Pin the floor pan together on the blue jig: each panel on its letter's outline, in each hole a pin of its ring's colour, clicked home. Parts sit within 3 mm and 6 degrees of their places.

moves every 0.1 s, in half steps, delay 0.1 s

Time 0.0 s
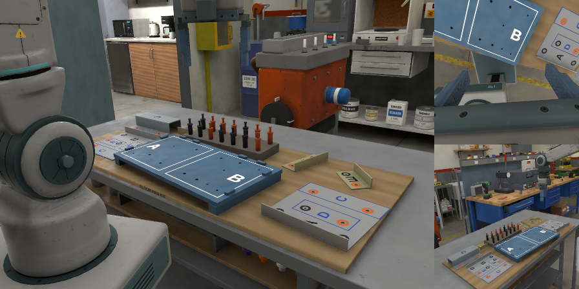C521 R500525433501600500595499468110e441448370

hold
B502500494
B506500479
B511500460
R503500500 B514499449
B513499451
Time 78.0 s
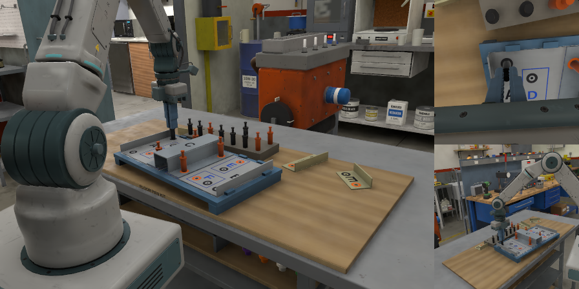C521 R465577502500600501570501428007e455469431

R501502501
hold
R500502500500500500500
hold
hold
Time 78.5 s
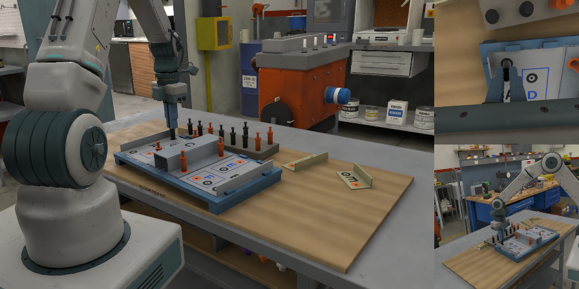C521 R465577502500600500570500428007e454468431

hold
R500500500
hold
R499498499
hold
hold
R500498500500500500510
R500498500500500500507
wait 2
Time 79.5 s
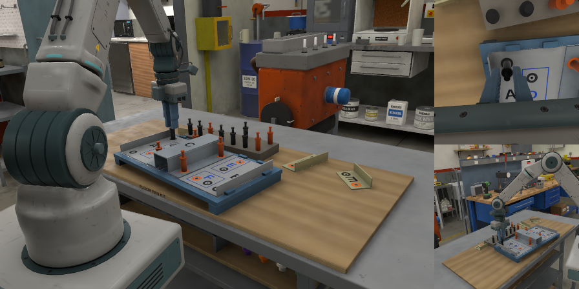C521 R465577502500600500570500428016e454468431

R501494499
R501480499
R504462504
R507446513
R523452530
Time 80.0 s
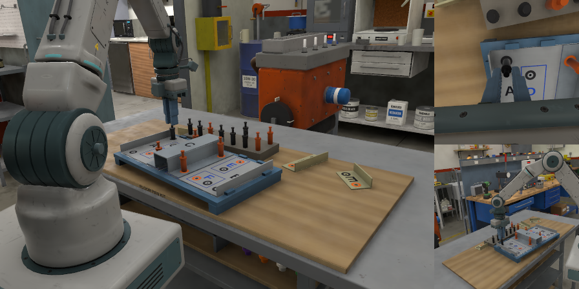C521 R466573502500600500570500428014e454467429

R541472553
R551502565
R548524562
R534530543500500500505
R516526521
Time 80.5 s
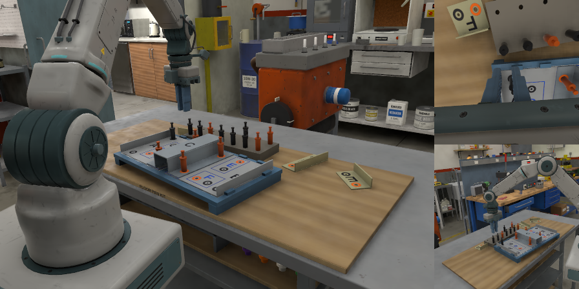C521 R475569514500600500570500428014e458473436

R506516506
hold
R500502500
hold
hold
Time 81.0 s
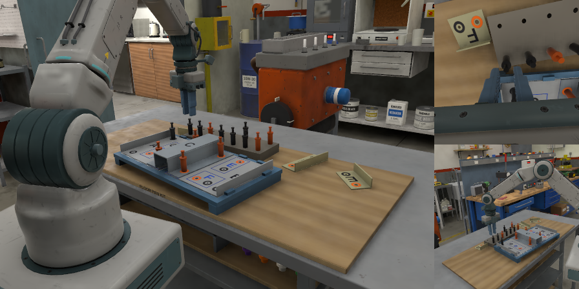C521 R477572517500600500570500428019e460477439

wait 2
R500508497
R500516497
R499528499
R500534500
R500528500
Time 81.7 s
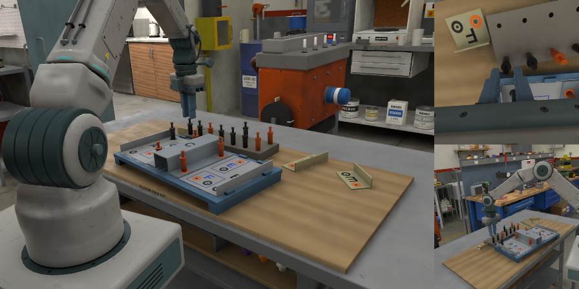C521 R477575517500600500570500428019e460478440

hold
R500502500
R500500500500500500480
hold
hold
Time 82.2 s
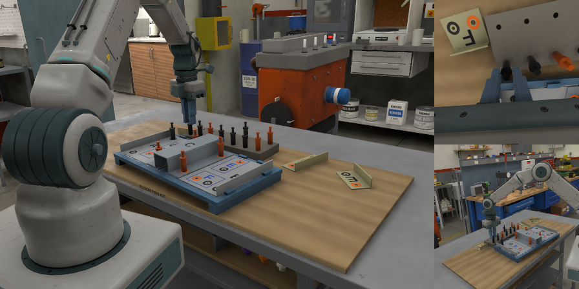C521 R477579517500600500570500428008e460479441

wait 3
R500488500
R500470500
R500438500
R500412500
R500398500
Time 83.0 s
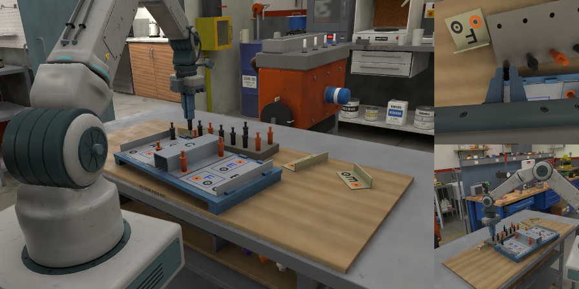C521 R477573517500600500570500428007e459477439

R496402496
R484430482
R468458464
R445482439
R423494419
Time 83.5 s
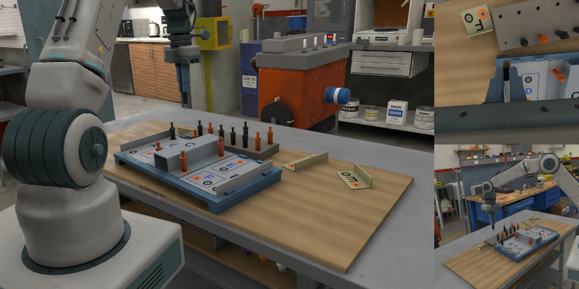C521 R474553513500600500570500428007e456469431

R411500405
R407500401
R410498401
R414500405
R430508423
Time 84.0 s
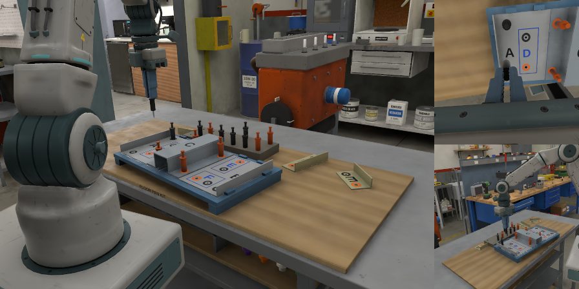C521 R452552490501600501570500428007e447456411

R449520446
R474548472
R488570489
R499574499
R500560500
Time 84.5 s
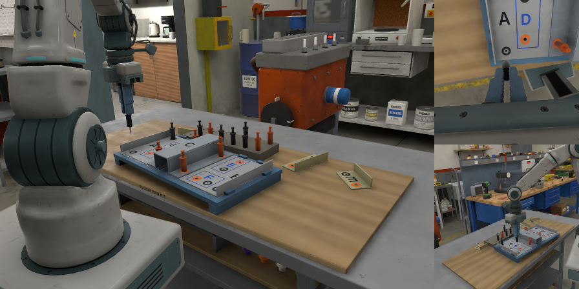C521 R441561478500600500570500428007e443454405

R501534499
R501514499
hold
hold
hold
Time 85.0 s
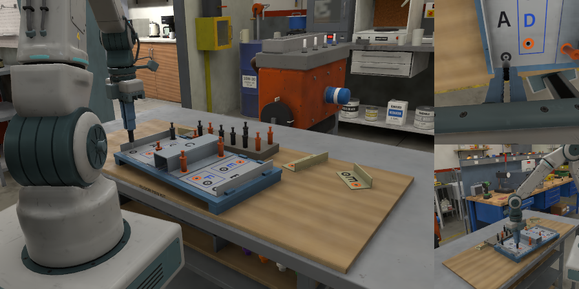C521 R441570478500600500570500428007e444455410

R500500500
R500502500
R500504500
R500508500
R500510500
R500512500
R500512500
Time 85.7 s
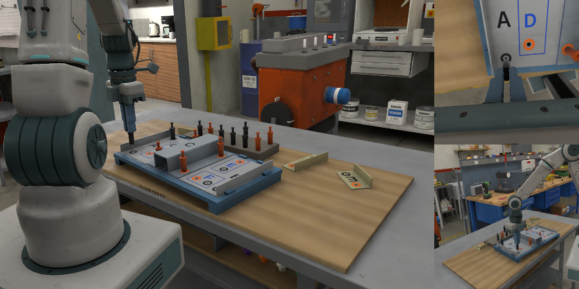C521 R441571478500600500570500428007e444456411

R501512499
R501512499
R501512499
R500512500
R500514500
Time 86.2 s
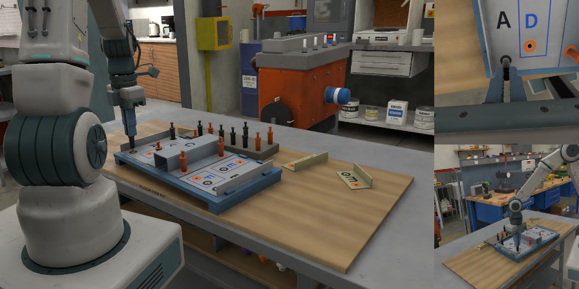C521 R441574478500600500570500428007e444457413

R500514500
R500514500
R500516500
R500520500
R500522500
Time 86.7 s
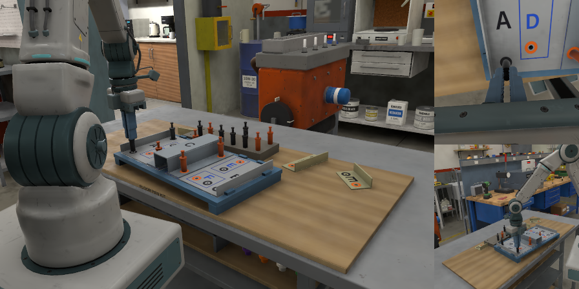C521 R441577478500600500570500428007e444457414

R501518499
R501522499
R501526499
R501530499
R501534499
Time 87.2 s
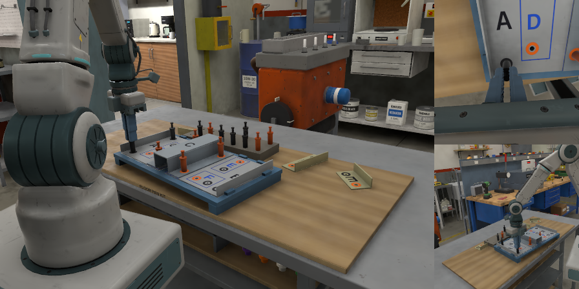C521 R441578478500600501570501428007e444458415

R501502501
hold
R500502500
hold
hold
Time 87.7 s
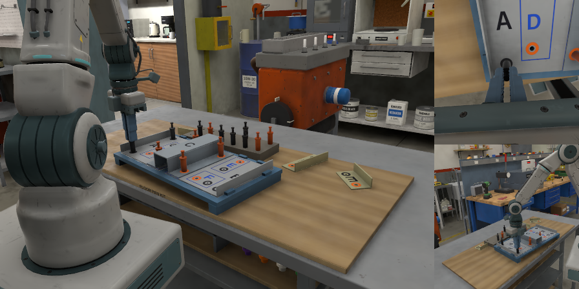C521 R441577478500600500570500428007e444458415

hold
R501498499
R501496499
hold
hold
hold
R500500500500500500500
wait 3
R500500500500500500510
R500500500500500500507
hold
